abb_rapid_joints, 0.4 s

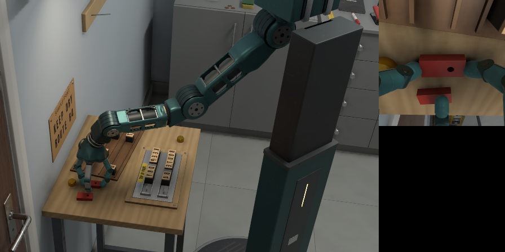R joints -71 41 48 -21 -61 -115, 261 548 21, -21 18 -96, -94 -32 14, 51, tips 0 -35 152, 32 18 152, -25 15 151. Torso joints 746. Base. Camera -946 1174 1239, 62 -53 -58, -61 -79 7
MoveAbsJ [-71.5,40.6,47.9,-21.0,-60.7,-115.5], vmax, fine, tool0;
g_MoveTo 50.9;
Set_thumb [0.0,-35.2,152.0];
Set_index [32.0,18.5,152.0];
Set_middle [-25.2,14.5,150.5];
Set_torso [745.8];
Set_base [0.0,0.0,0.0];

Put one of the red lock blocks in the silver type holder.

MoveAbsJ [-73.0,39.5,58.0,-22.8,-71.7,-112.0], vmax, fine, tool0;
g_MoveTo 31.4;
Set_thumb [0.0,-26.2,150.0];
Set_index [19.0,11.5,149.0];
Set_middle [-19.2,10.5,149.5];
